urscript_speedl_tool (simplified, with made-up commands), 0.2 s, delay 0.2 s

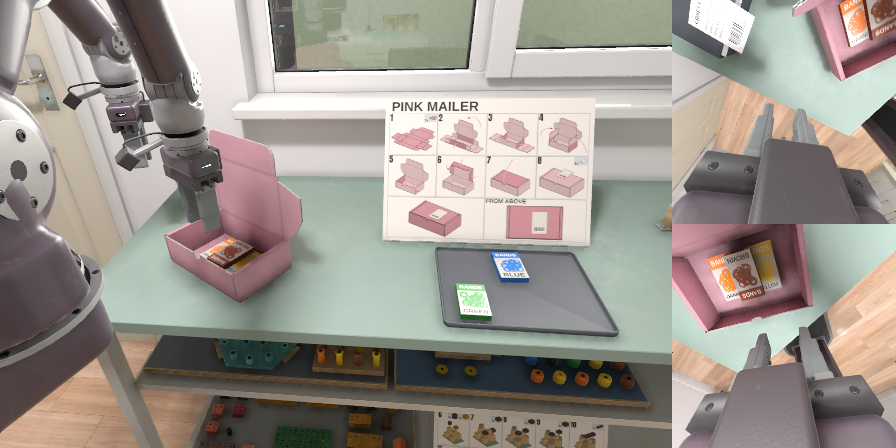R -238 363 623, 0 100 -1, 73 -1 -68, 39. L -412 333 827, -1 100 3, 18 3 -98, 28. Base. Camera 524, -2 52 85, 100 4 0

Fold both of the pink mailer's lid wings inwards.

right: speedl(in_tool([0.042, 0.127, -0.055, -0.01, -0.04, -0.70]), a=5)
right: rq_move(163)
left: speedl(in_tool([0.075, 0.024, -0.031, 0.04, -0.02, 0.69]), a=5)
left: rq_move(180)
set_base([0.000, 0.000, 0.00])
